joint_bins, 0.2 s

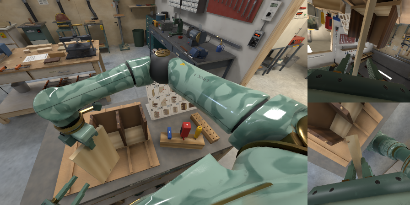R joints 90 1 -98 89 121 -99 172, 373 65 1214, -2 0 -100, -81 -59 1, 16. L joints 42 60 -114 108 -98 -60 -9, 306 148 1110, 60 -80 1, 80 60 0, 50. Torso joints 587. Base. Head -30 45. Camera 86 -40 1627, 61 -35 -71, -50 -87 0

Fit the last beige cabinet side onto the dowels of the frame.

128 128 128 128 128 128 128 0 130 123 131 128 132 133 124 115 128 128 128 128 128 128
